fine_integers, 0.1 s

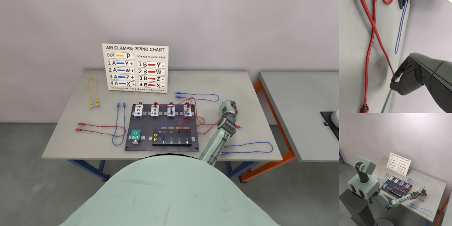R 641 -400 40, 34 -80 -50, 92 38 2, 0, tips 19 43 148, 21 70 150, 8 53 78, -13 49 70. Base. Head 0 56. Camera 101 0 810, 56 0 -83, 0 -100 0
64100,-40017,4031,12211,17973,-6770,0,1929,4318,14836,2135,6985,15050,832,5302,7825,-1325,4949,7008,0,0,0,14,9772

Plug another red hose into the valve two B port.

64161,-40132,4778,12226,17972,-6771,12,2040,5131,14632,2241,5956,14748,832,5401,7582,-1324,5019,6806,-5,0,4,12,9773
